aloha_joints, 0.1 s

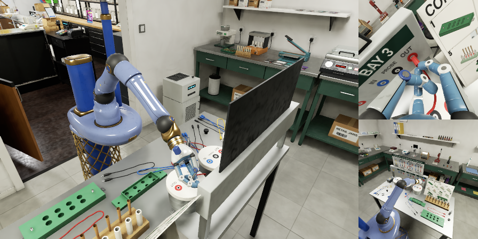R joints 13 42 12 88 -125 17 -84, 790 -109 207, 83 -24 -50, -55 -35 -76, 14, tips 0 28 102, 7 4 143, -8 5 143. Torso joints 580. Base. Camera 1102 -564 794, -57 64 -51, 75 67 2
[0.226, 0.734, 0.201, 1.529, -2.178, 0.304, -1.465, 0.10, 0.000, 0.028, 0.102, 0.007, 0.004, 0.143, -0.008, 0.005, 0.143, 0.580, 0.000, 0.000, 0.000]

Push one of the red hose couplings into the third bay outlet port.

[0.212, 0.757, 0.190, 1.482, -2.175, 0.297, -1.469, 0.10, 0.000, 0.028, 0.100, -0.009, -0.001, 0.132, 0.008, -0.002, 0.133, 0.580, 0.000, 0.000, 0.000]
